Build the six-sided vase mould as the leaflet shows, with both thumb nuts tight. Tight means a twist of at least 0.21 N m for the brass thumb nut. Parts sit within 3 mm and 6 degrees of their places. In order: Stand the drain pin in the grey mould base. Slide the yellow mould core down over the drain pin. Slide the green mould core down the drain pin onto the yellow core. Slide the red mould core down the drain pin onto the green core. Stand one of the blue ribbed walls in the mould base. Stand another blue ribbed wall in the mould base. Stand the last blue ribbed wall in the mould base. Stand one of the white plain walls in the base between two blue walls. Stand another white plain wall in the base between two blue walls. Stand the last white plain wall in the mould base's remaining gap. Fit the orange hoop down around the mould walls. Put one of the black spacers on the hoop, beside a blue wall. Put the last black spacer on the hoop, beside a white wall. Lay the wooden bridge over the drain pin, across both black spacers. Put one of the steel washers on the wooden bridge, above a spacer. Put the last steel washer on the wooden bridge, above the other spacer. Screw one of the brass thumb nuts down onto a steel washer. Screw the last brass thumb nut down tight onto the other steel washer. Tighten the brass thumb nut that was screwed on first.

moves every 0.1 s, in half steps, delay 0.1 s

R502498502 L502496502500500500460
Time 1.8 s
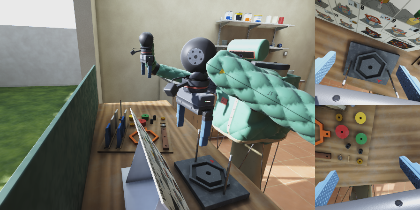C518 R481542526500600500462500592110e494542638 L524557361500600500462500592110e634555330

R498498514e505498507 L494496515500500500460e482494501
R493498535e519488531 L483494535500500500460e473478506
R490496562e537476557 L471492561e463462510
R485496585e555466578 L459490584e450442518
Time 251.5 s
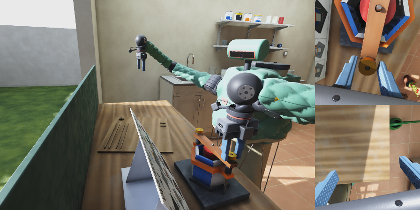C518 R467542600500600500462500592110e538543687 L557577362500600500588500547037e678540331

L502498500500396500500
L502498500500396500500
L502498500500394500500e494488501
L502498502500396500500
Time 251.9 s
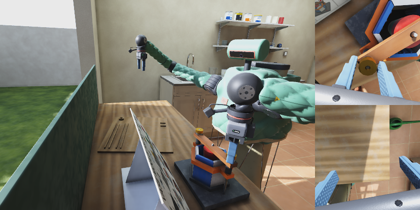C518 R467542600500600500462500592110e538543687 L557577362500600500518500598037e679539331

L504496501500396500500
L504498499500396500500
L502498500500394500500e492488501
L502498500500392500500
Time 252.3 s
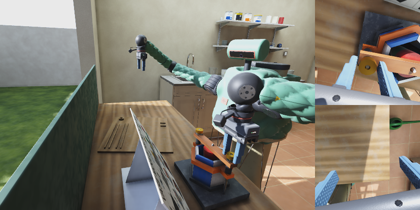C518 R467542600500600500462500592110e538543687 L557577362500600500442500581037e679538331

L502496500500394500500
L502498500500396500500e492488501
L502498500500394500500
L502496502500396500500
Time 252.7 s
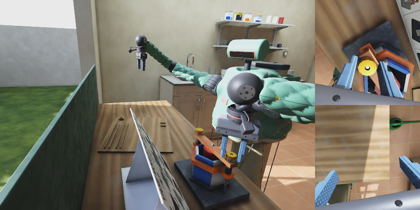C518 R467542600500600500462500592110e538543687 L557577362500600500401500515037e679537332

L504498501500396500500e492488501
L504498499500404500500
L502496500498416500500
L502498500500444500500
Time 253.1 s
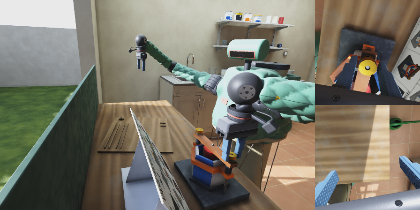C518 R467542600500600500462500592110e538543687 L558577362500600500413500451037e679536332

L502498502500476500500
hold
L502498500
L502498500500500502463
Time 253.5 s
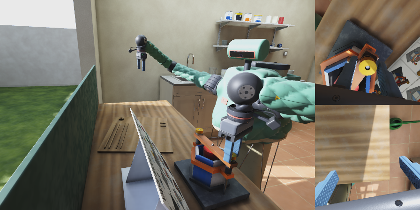C518 R467542600500600500462500592110e538543687 L557577362500600500423500437037e679536332

hold
hold
hold
L502498500500524500500
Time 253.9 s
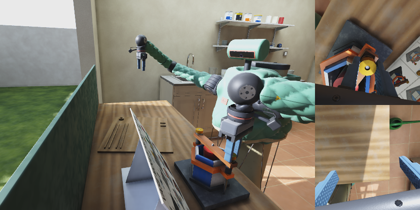C518 R467542600500600500462500592110e538543687 L557577362500600500423500437027e680537332

L502498500500568500500e490494500
L502498500500596500500
L502498500500604500500e490496500
L502498502500606500500
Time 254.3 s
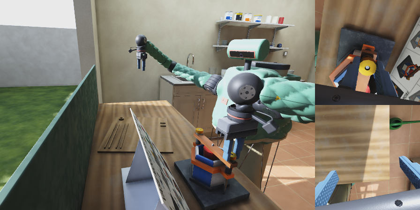C518 R467542600500600500462500592110e538543687 L557577362500600500401500485027e679537332

L502498502500604500500
L502498502500604500500e490494500
L502498502500606500500
L504498499500606500500
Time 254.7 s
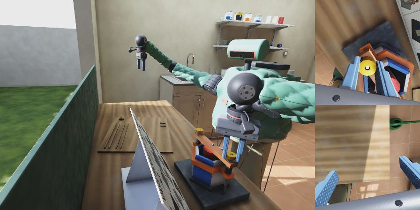C518 R467542600500600500462500592110e538543687 L557577362500600500427500569027e679538332

L504498499500604500500e492498499
L504498499500604500500
L504498499500606500500
L504498499500604500500e489502498
